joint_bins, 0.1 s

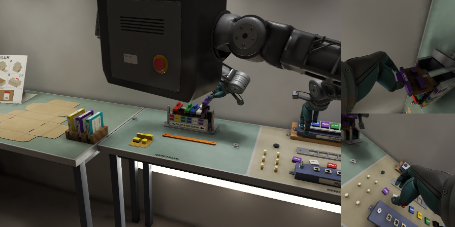R joints -16 81 -11 126 49 -40 29, 424 -327 173, 0 0 -100, 94 35 0, 36, tips 15 21 124, 24 72 125, 6 73 125, -10 40 66. L joints 77 7 -113 75 39 -112 68, 536 145 164, -21 81 -54, -97 -24 1, 14, tips 14 -27 124, 15 -67 125, 6 -45 63, -10 -43 56. Torso joints 442. Base. Camera -686 -541 650, 74 55 -38, 60 -80 0

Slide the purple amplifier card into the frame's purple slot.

127 129 129 128 128 129 129 96 128 128 128 128 128 128 128 128 128 128 128 128 127 127 128 127 128 128 128 0 128 128 128 128 128 128 128 128 128 128 128 128 128 128 128 128
